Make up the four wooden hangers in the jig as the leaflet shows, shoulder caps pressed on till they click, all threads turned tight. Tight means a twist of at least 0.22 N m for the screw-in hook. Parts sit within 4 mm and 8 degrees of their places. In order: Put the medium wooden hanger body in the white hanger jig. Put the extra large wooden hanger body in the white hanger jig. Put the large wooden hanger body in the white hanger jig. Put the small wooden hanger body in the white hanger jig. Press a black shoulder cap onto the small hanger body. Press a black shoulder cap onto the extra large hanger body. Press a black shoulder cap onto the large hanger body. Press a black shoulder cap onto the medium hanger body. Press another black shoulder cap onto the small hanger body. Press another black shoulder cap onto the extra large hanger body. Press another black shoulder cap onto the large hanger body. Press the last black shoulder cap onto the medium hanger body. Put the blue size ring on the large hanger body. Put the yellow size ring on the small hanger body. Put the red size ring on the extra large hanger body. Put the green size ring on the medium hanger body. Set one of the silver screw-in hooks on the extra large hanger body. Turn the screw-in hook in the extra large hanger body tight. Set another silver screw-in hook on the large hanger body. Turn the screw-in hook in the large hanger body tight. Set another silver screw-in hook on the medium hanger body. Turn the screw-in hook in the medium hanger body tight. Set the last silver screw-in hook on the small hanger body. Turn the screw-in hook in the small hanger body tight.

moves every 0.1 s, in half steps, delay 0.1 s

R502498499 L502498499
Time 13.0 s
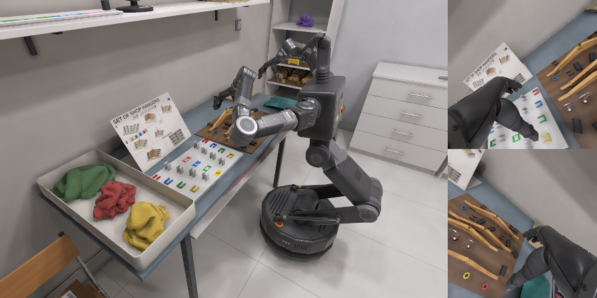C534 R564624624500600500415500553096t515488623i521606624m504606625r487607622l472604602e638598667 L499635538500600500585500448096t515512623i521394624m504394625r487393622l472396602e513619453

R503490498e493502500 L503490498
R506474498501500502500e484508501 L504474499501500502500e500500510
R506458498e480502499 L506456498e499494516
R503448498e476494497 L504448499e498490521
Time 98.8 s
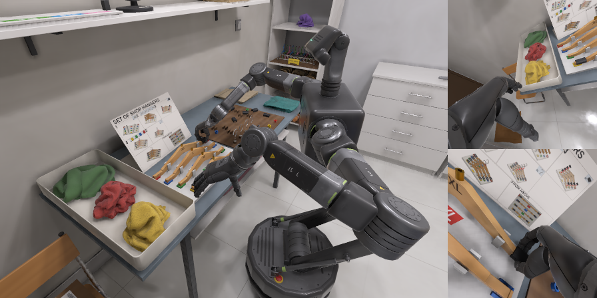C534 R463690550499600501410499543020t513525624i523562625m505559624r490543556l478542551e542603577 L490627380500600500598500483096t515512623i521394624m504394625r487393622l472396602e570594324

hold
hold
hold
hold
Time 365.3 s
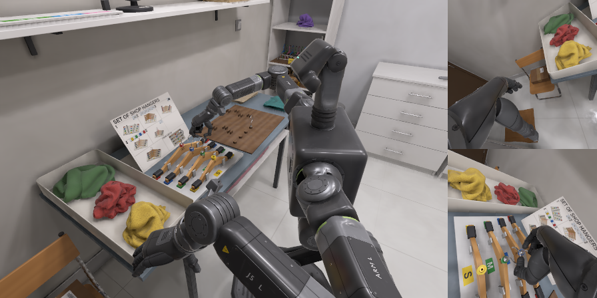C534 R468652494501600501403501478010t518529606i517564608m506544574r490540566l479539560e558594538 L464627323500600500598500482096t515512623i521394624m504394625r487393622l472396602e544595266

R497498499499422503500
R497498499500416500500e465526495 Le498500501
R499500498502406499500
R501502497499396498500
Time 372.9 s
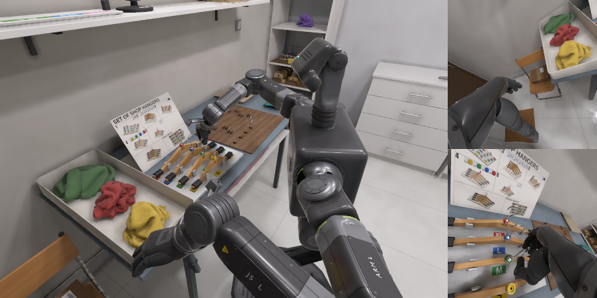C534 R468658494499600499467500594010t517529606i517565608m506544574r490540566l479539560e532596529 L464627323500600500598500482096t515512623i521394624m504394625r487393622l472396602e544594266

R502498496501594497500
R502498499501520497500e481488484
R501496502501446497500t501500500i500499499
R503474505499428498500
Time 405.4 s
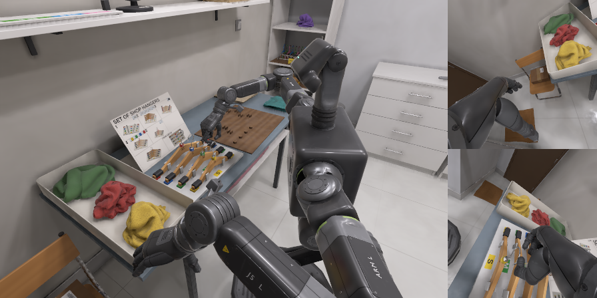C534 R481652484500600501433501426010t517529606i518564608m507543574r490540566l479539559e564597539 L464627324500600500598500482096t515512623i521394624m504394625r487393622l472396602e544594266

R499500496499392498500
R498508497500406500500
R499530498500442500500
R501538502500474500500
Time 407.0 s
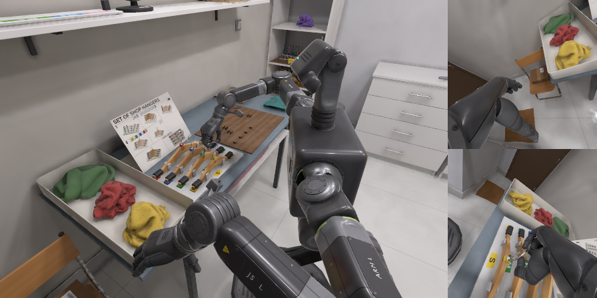C534 R481658485501600500424501435010t517529606i518564608m507543574r490540566l479539559e565601539 L464627323500600500598500482096t515512623i521394624m504394625r487393622l472396602e544595266

R501498502500580500500
R501500502500582500500t501500500
R500500500500590500500i500501500
R498498501500598500500
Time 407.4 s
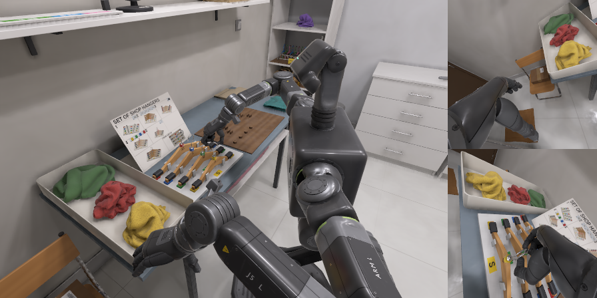C534 R482658485501600500401501487010t517529607i518564608m507543574r490540566l479539559e565601539 L464627323500600500598500482096t515512623i521394624m504394625r487393622l472396602e544595266

R498500501501602502500t502500500
R500500500501606502500t502500499e386482472
R502500499500608500500
R502500499501608497500i500499500e381486451
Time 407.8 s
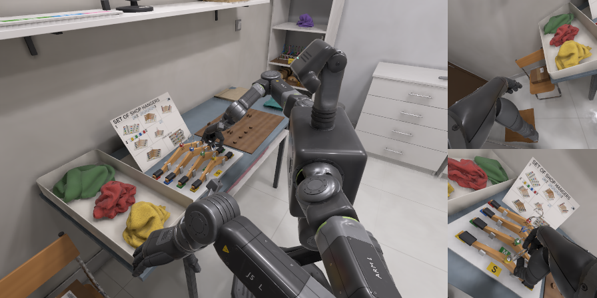C534 R482658485500600499417500556010t518529607i518565608m507543574r490540566l479539559e548599536 L464627324500600500598500482096t515512623i521394624m504394625r487393622l472396602e544594266

R501502497501608497500e390468442
R501500497501608497500e405440437
R501498497501610497500e421434435 Le500502500
R502498499501584497500t500500501
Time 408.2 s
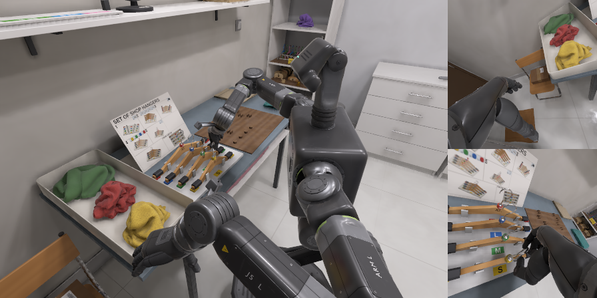C534 R482658484499600499479501598010t518529606i518565608m507543574r490540566l479539559e527592525 L463627323500600500598500482096t515512623i521394624m504394625r487393622l472396602e545594266

R500496500501504497500e494484492
R501490504501438497500e531486520
R503472505502430499500e544478525 Le500500500
R502460503500438500500e550476526
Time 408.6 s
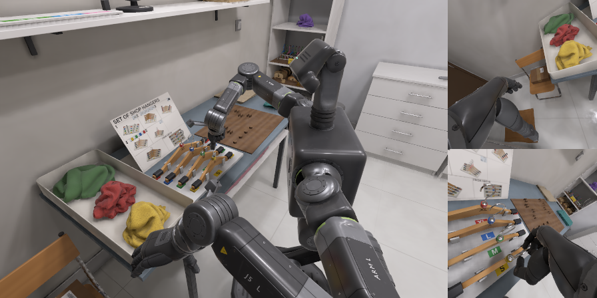C534 R482657484500600500492500600010t518529607i518565608m507543574r490540566l479539559e524587522 L463627323500600500598500482096t515512623i521394624m504394625r487393622l472396602e544594266

R499472503500424500500
R497488502500400500500
R499500503500390500500
R499500503500388500500e621540548
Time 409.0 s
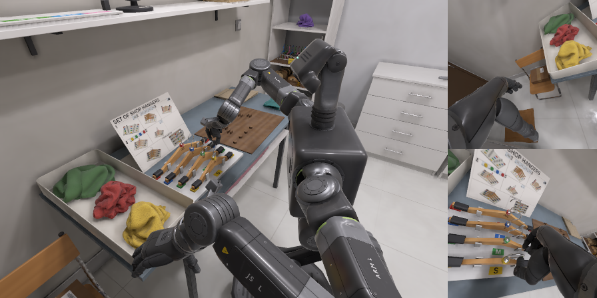C534 R482652484500600500439500579010t518529607i518564608m507543574r490540566l479539559e538586530 L463627323500600500598500482096t515512623i521394624m504394625r487393622l472396602e544594266

R499500503500394500500
R498498501498400501500
R497500502498408501500
R496500501498414501500
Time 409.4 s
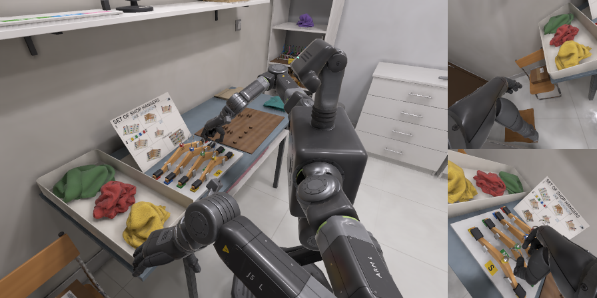C534 R482652485501600501401501514010t518529607i518564608m507543574r490540566l479539559e560594538 L464627324500600500598500482096t515512623i521394624m504394625r487393622l472396602e544594266

R496500501497418499500
R496500501497418499500e509500499
R496500501498418501500
R497498499498418501500
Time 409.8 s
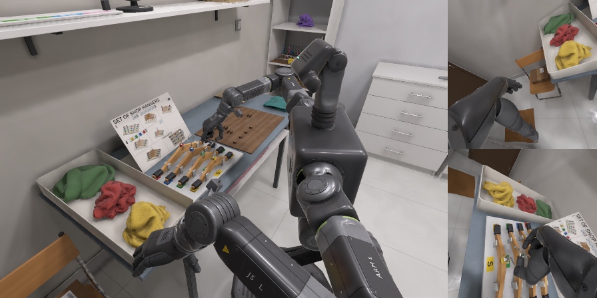C534 R481652484501600500411501455010t518529607i518564608m507543574r490540566l479539559e567597539 L464627323500600500598500482096t515512623i521394624m504394625r487393622l472396602e545594266

R497500499500414500500e462512497 Le500502500
R497500499500410500500
R499502498500400500500
R498500497500394500500
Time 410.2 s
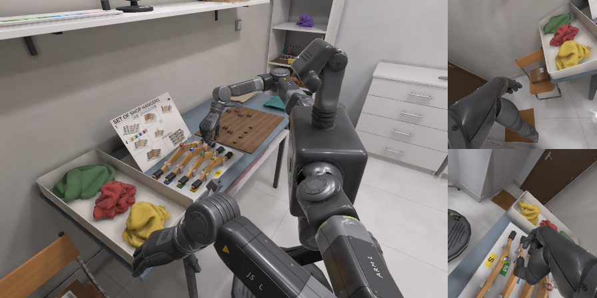C534 R481652484501600501453501412010t518529607i518564608m507543574r490540566l479539559e559598538 L464627324500600500598500482096t515512623i521394624m504394625r487393622l472396602e545594266

R499516496500418500500
R501536497500460500500
R501534502500520500500
R501516504500572500500
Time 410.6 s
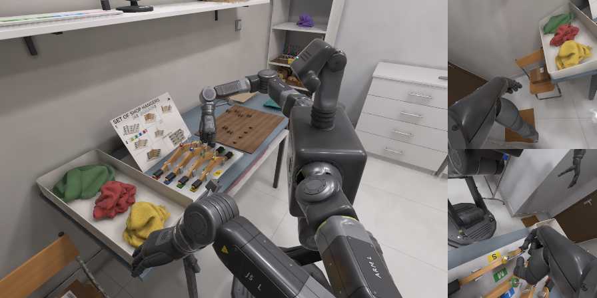C534 R481657483500600500505500400010t518529607i518564608m507543574r490540566l479539559e548599536 L463627323500600500598500482096t515512623i521394624m504394625r487393622l472396602e545594266

R503502505500596500500
R503498505500598500500
R501498502498594501500
R498498501499588503500
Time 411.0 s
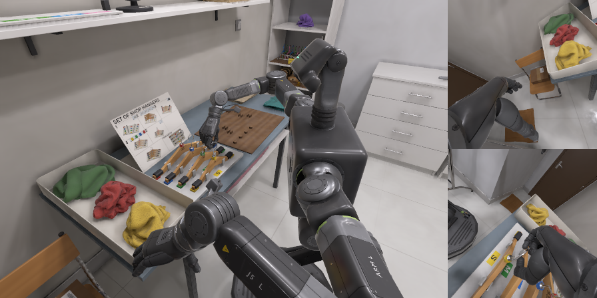C534 R481658484501600501450501413010t518529607i518565608m507543574r490540566l479539559e559600538 L464627324500600500598500482096t515512623i521394624m504394625r487393622l472396602e545594266

R501498502499582503500
R501498502500578500500t500500499
R500498500500580500500
R500498500500580500500e483490500
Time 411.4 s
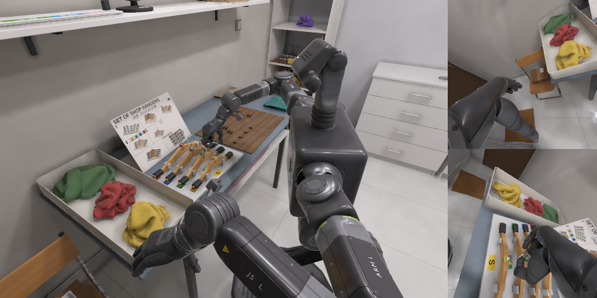C534 R482658485501600500410501457010t517529607i518564608m507543574r490540566l479539559e567601539 L464627323500600500598500482096t515512623i521394624m504394625r487393622l472396602e545594266

R500498500498582501500t500501500 Le497508499
R500498500501586502500e443480495
R500500500500592500500
R500498500500600500500
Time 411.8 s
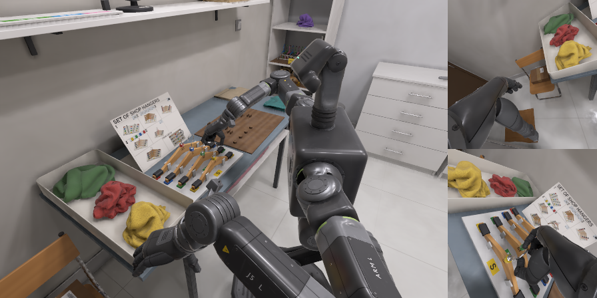C534 R482658485500600500401500515010t517529606i518564608m507543574r490540566l479539559e560599539 L464627324500600500598500482096t515512623i521394624m504394625r487393622l472396602e544595266

R500500500502606499500t501501500i499500500e378476465
R502500499502608499500
R502500499501608497500t502501500e390484450
R503500498501608497500i500500499e400470440
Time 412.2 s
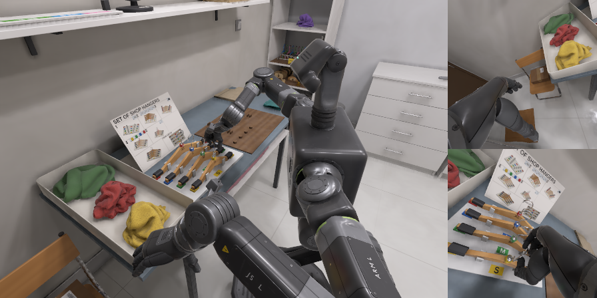C534 R482658485499600499437500577010t517529607i517565608m507543574r490540566l479539559e538595532 L464627323500600500598500482096t515512623i521394624m504394625r487393622l472396602e544595266

R501500497501608497500e414444435 Le500500500
R501500497501606497500e431434436 Le498504501
R502500499501578497500t501500500e455458453
R500494500501536497500
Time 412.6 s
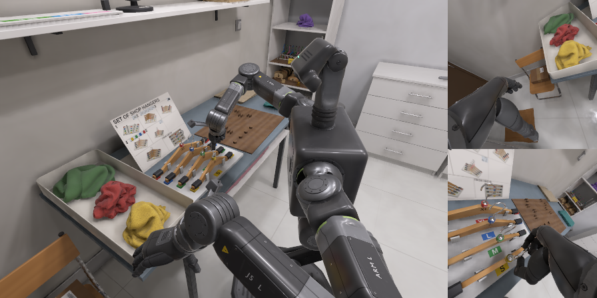C534 R482659484499600500508501600009t518530606i518565607m507543574r490540566l479539559e521586520 L464628323500600500598500482096t515512623i521394624m504394625r487393622l472396602e544595266

Rt501499499
R501498502499502498500
hold
R501498502500488500500
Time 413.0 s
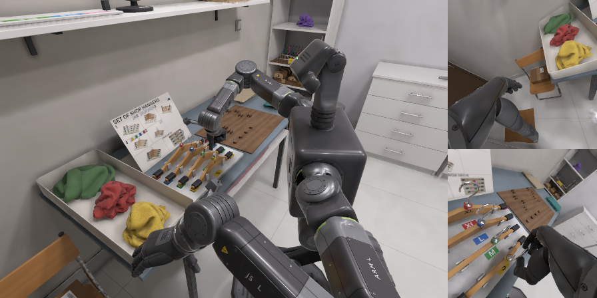C534 R482658484500600500524500597010t518529606i518565607m507543574r490540566l479539559e519584518 L463627323500600500598500482096t515512623i521394624m504394625r487393622l472396602e544595266

R502498503500448500500i500499501
R502490503500418500500t500500501e542488529
R502470503500426500500e549476529
R502458503500440500500t499500501
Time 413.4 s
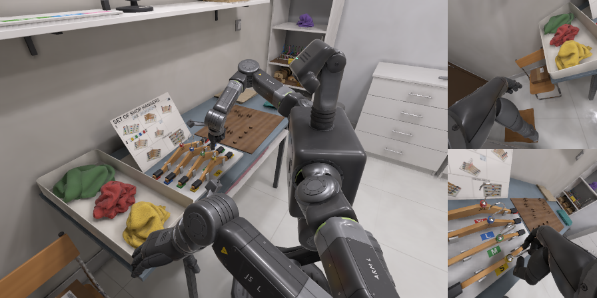C534 R482658484500600500492500600010t518529606i518564608m507543574r490540566l479539559e523583521 L463627323500600500598500482096t515512623i521394624m504394625r487393622l472396602e544595266

R499472503500424500500
R497490502500400500500e594514554
R498500504500388500500e613532558
R499500503500388500500
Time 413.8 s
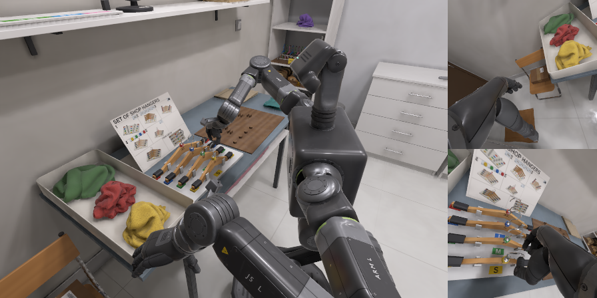C534 R482652484501600500440500580010t518529607i518564608m507543574r490540566l479539559e537582529 L463628323500600500598500482096t515512623i521394624m504394625r487393622l472396602e544595266

R499500503498394501500
R498500501498400501500
R497500502498408501500e575536514
R497500502498414501500
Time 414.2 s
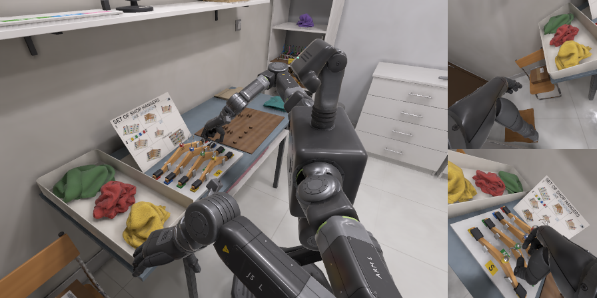C534 R482652485501600500401501515010t518529607i518564608m507543574r490540566l479539559e560592538 L464627324500600500598500482096t515512623i521394624m504394625r487393622l472396602e544595266

R496500501498418501500
R496500501498422501500
R496498501498422501500e494512502
R497500499500420500500
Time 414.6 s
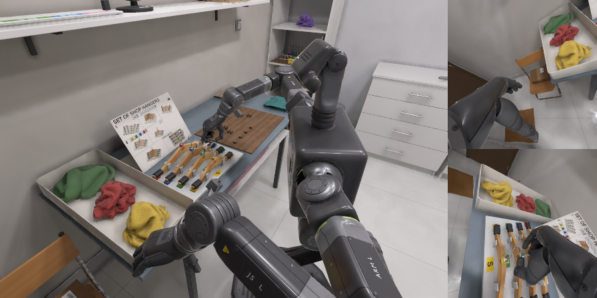C534 R482652484500600501410501457010t518529607i518564608m507543574r490540566l479539559e567595539 L464627323500600500598500482096t515512623i521394624m504394625r487393622l472396602e544595266

R497500499500416500500e463514499 Le502500499
R497500499500412500500
R499500498499402498500
R499498496500394500500
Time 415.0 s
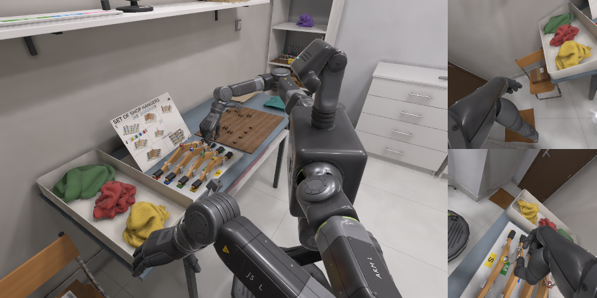C534 R481652484500600501450501413010t518529607i518564608m507543574r490540566l479539559e560597538 L464627323500600500598500482096t515512623i521394624m504394625r487393622l472396602e544594266

R499512496498412501500
R499536498499450498500
R501538502502506499500
R502520503500562500500
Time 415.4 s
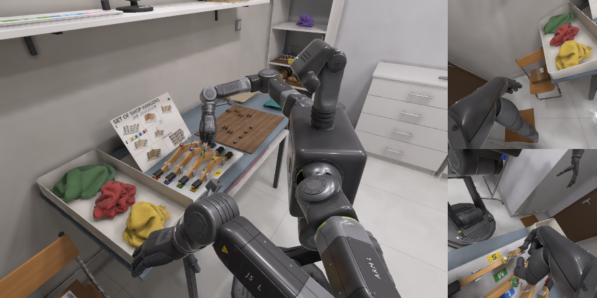C534 R481655484500600500506500400010t518529607i518564608m507543574r490540566l479539559e546598535 L463627323500600500598500482096t515512623i521394624m504394625r487393622l472396602e544595266

R503502505498576501500
R502496503498558501500
R500496500501540502500
R497498499500532500500i500500499
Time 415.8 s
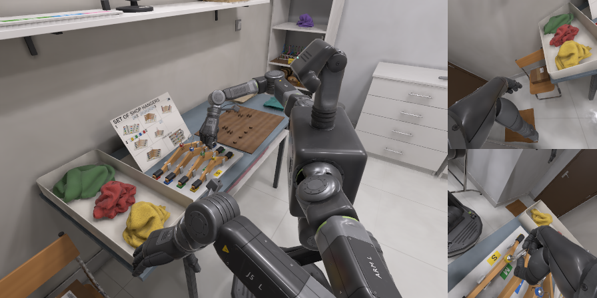C534 R481658484500600500465500406010t517529607i518564608m507543574r490540566l479539559e556600538 L464627324500600500598500482096t515512623i521394624m504394625r487393622l472396602e544595266

R498498501500532500500
R499498503500532500500t501501499
R501498502500534500500e522494504
R501498502500548500500
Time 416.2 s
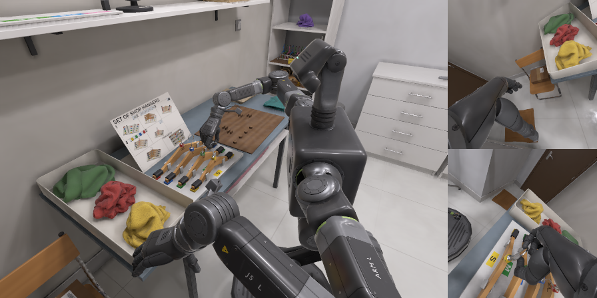C534 R481658484501600500444500417010t517529607i518565608m507543574r490540566l479539559e561600539 L464627323500600500598500482096t515512623i521394624m504394625r487393622l472396602e544595266

R501498502501566502500
R501498502500578500500
R502498499500580500500
R500498500500580500500
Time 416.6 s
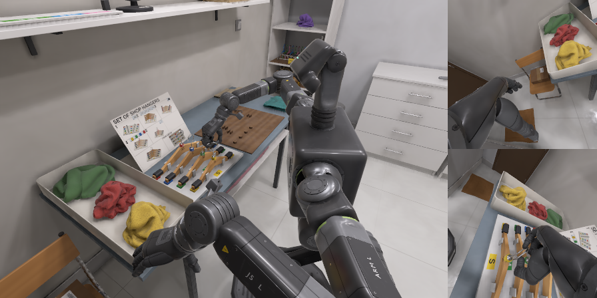C534 R482658485501600500414501448010t517529606i518565608m507543574r490540566l479539559e567600539 L464627324500600500598500482096t515512623i521394624m504394625r487393622l472396602e544595266

R498498501500582500500e476488500
R499498503500586500500
R500498500501590502500
R502500499500598500500t501500500e408478483
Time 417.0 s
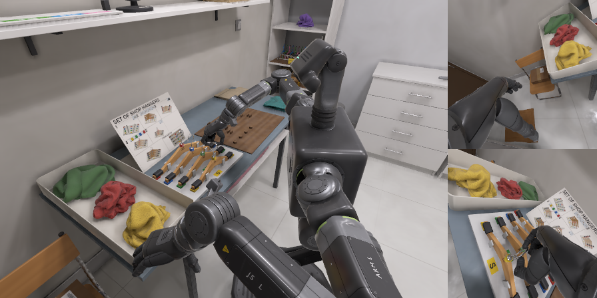C534 R482658485501600500400501504010t517529606i518565608m507543574r490540566l479539559e562599539 L464627323500600500598500482096t515512623i521394624m504394625r487393622l472396602e544594266

R500498500500604500500
R500500500502606499500e376474457
R502500499502608499500
R502500499501610497500e392484446
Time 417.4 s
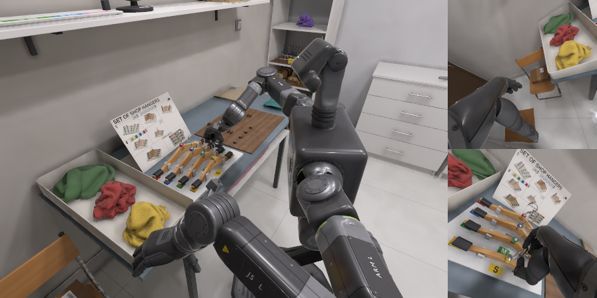C534 R482658485500600499428500569010t517529606i518565608m507543574r490540566l479539559e542595534 L464627323500600500598500482096t515512623i521394624m504394625r487393622l472396602e544594266

R503500498501608497500e406460438
R502500499501610497500
R502496499501590497500
R503502501501512497500i499500500
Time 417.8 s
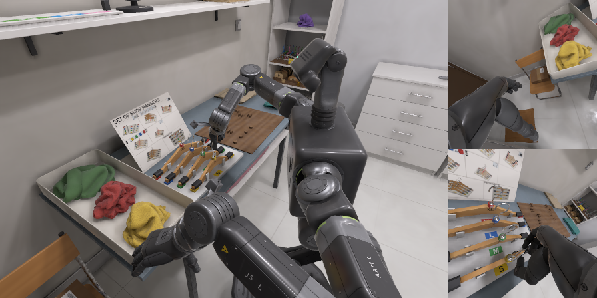C534 R482658484499600500497500600010t518529606i518565608m507543574r490540566l479539559e523589523 L463627323500600500598500482096t515512623i521394624m504394625r487393622l472396602e544594266

R501494504502440499500
R503472505500428500500e543476526 Le500502500
R502458503500440500500i500500501
R498468501500426500500t499500500i500500501
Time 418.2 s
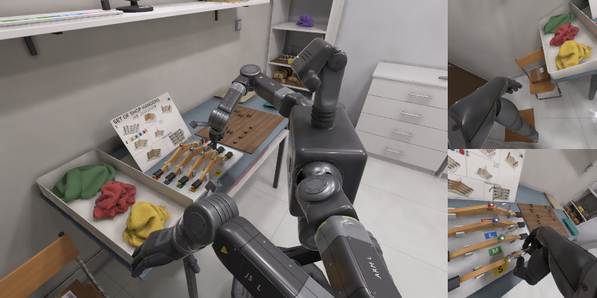C534 R482656485500600500481500598010t518529606i518565608m507543574r490540566l479539559e526589524 L463627323500600500598500482096t515512623i521394624m504394625r487393622l472396602e544594266

R498488501499402498500i500500499
R499498503499390498500i500500499e611522552
R499500506500388500500
R498500504499392503500
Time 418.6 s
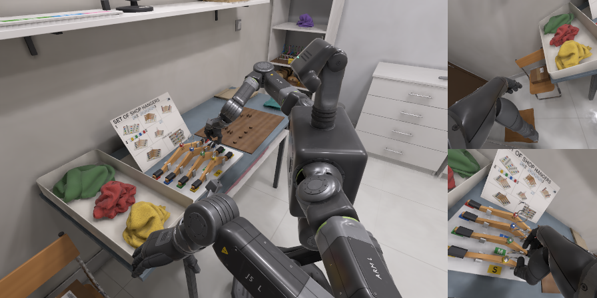C534 R482652484501600500426501567010t517529606i518565607m507543574r490540566l479539559e543589533 L463627323500600500598500482096t515512623i521394624m504394625r487393622l472396602e544594266

R498500501499398503500
R497500499498406501500
R496500501497414499500
R496500501497418499500
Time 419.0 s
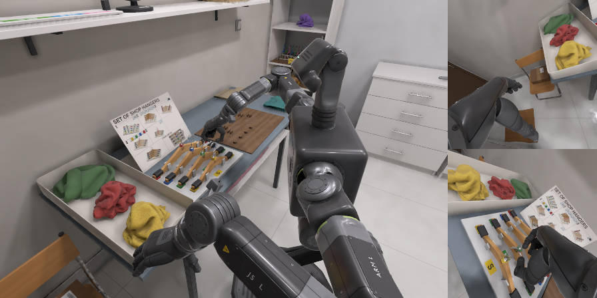C534 R482652485501600501400501499010t517529606i518565607m507543574r490540566l479539559e563597539 L464627323500600500598500482096t515512623i521394624m504394625r487393622l472396602e544594266

R497500502498420501500
R497500499498420501500e494494499 Le500502500
R497498499498418501500
R497498499500414500500e462502497 Le500500500
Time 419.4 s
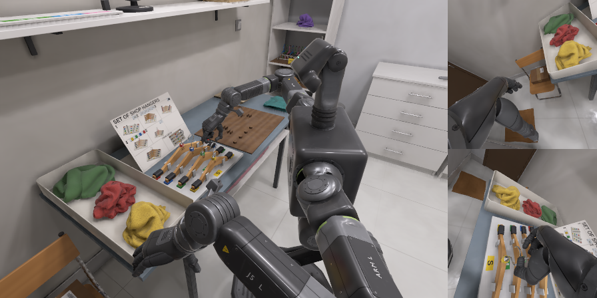C534 R482653484501600500417501444010t517529606i518565607m507543574r490540566l479539559e567598539 L464627324500600500598500482096t515512623i521394624m504394625r487393622l472396602e544594266

R497500499500410500500
R498502497499402498500
R498500497500394500500
R499516496500414500500
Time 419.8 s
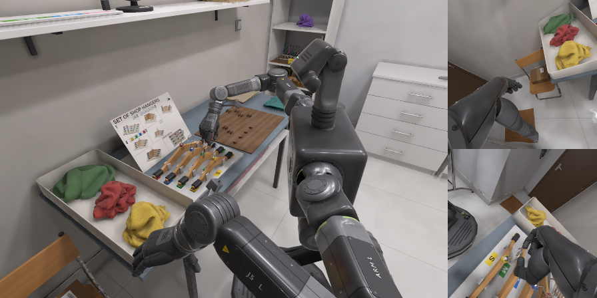C534 R481652484500600501468501405010t517529606i518565607m507543574r490540566l479539559e556598538 L464627324500600500598500482096t515512623i521394624m504394625r487393622l472396602e544594266

R501536497500454500500
R503536501500482500500
hold
hold
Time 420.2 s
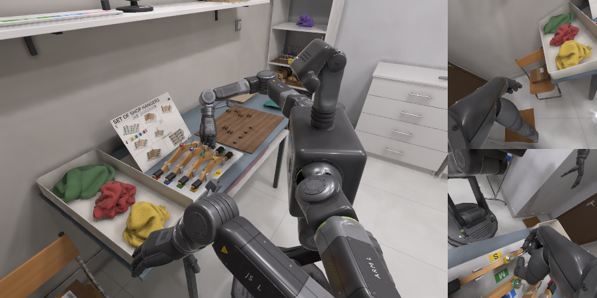C534 R481658483500600500509500400010t517529606i518565607m507543574r490540566l479539559e546599535 L463627323500600500598500482096t515512623i521394624m504394625r487393622l472396602e544594266

hold
R498498501500544500500
R498500504500586500500
R502498506500602500500
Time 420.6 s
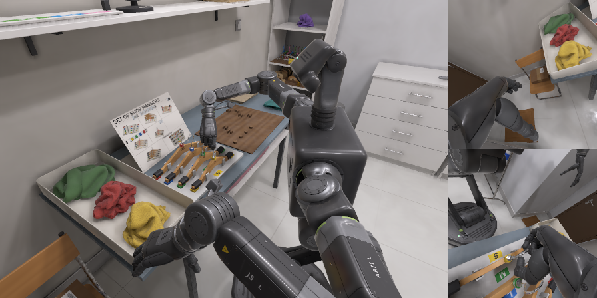C534 R481658484500600501498501400010t517529606i518565607m507543574r490540566l479539559e548600536 L463627323500600500598500482096t515512623i521394624m504394625r487393622l472396602e544594266

R502498503498598501500
R501498502498592501500t501500500
R501498502498586501500e542496505
R500498500498580501500
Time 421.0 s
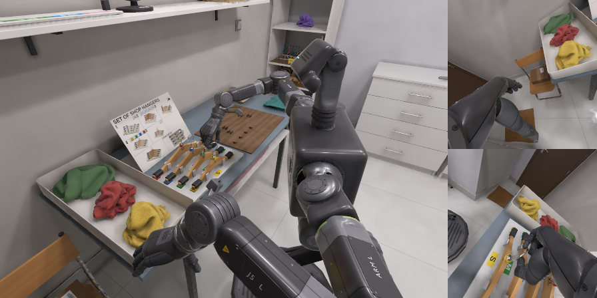C534 R481658484501600500434501425010t517529606i518565607m507543574r490540566l479539559e563601539 L464627324500600500598500482096t515512623i521394624m504394625r487393622l472396602e544594266

R500498500500580500500t501500500
R501500502500580500500i500499501
R501498502500582500500
R501498502500586500500t501500500
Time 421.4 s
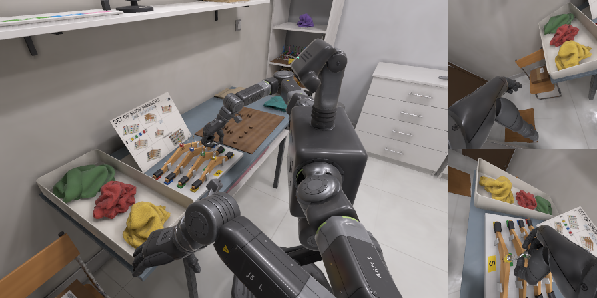C534 R482658485501600500404501473010t517529606i518565608m507543574r490540566l479539559e566600539 L464627323500600500598500482096t515512623i521394624m504394625r487393622l472396602e544594266

R498498501501588502500
R500500500500596500500
R500500500500604500500t501500500i500500499
R502500499502608499500e377482463
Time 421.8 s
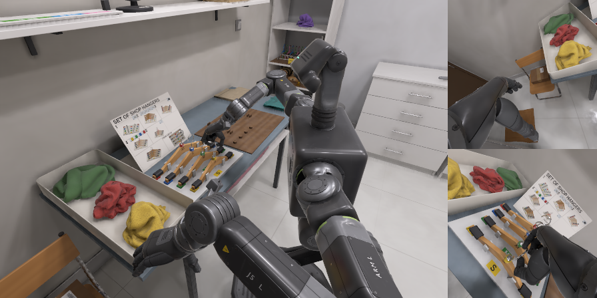C534 R482658485500600499407500536010t517529606i518564608m507543574r490540566l479539559e555599538 L464627324500600500598500482096t515512623i521394624m504394625r487393622l472396602e544594266

R502500499502608499500
R501500497501610497500e388482446
R501502497501608497500e402454439
R501498497501606497500e419444439 Le500500500
